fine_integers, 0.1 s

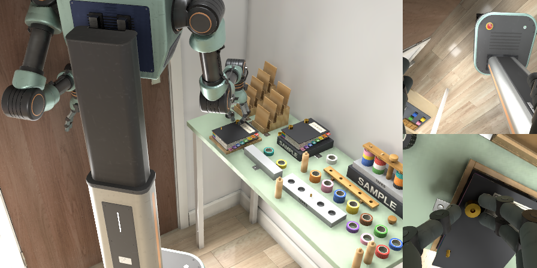R 444 -271 60, -2 -5 -100, -28 -96 5, 19, tips 0 -18 145, 12 18 147, -12 17 146. L 140 243 138, -1 1 -100, -2 -100 -1, 126, tips 0 75 145, 12 -74 147, -12 -74 147. Base. Camera -1226 -571 1206, 78 21 -58, 25 -97 -2
44440,-27066,6047,30582,-4360,-131,1885,0,-1850,14527,1152,1752,14684,-1152,1738,14638,13953,24251,13845,-31318,334,104,12610,0,7514,14544,1152,-7409,14653,-1152,-7409,14653,0,0,0

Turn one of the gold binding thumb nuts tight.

44460,-27091,5955,30575,-4433,-132,1767,0,-1654,14525,1152,1442,14687,-1151,1533,14634,13990,24241,13839,-31325,335,104,12610,0,7516,14543,1151,-7410,14652,-1152,-7410,14652,-3,-12,-4
